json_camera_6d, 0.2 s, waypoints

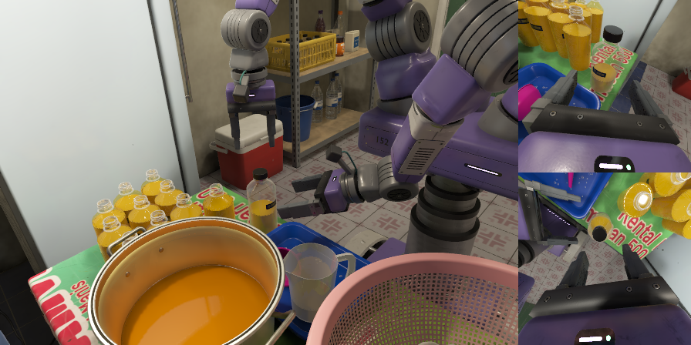R -10 -68 776, 6 87 49, -100 7 0, 62. L 71 56 793, -84 20 51, 36 -48 80, 94. Camera 539, -6 -87 -49
{"right": {"position": [-0.010, -0.068, 0.776], "rotation": [0.036, 0.492, -0.870, -0.997, 0.072, -0.001], "gripper": 0.062}, "left": {"position": [0.071, 0.056, 0.793], "rotation": [-0.407, -0.852, -0.329, 0.363, -0.481, 0.798], "gripper": 0.094}}

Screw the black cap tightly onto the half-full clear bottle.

{"right": {"position": [-0.021, -0.096, 0.789], "rotation": [0.036, 0.494, -0.869, -0.997, 0.074, 0.001], "gripper": 0.062}, "left": {"position": [0.090, 0.051, 0.782], "rotation": [-0.405, -0.853, -0.330, 0.365, -0.482, 0.797], "gripper": 0.094}}
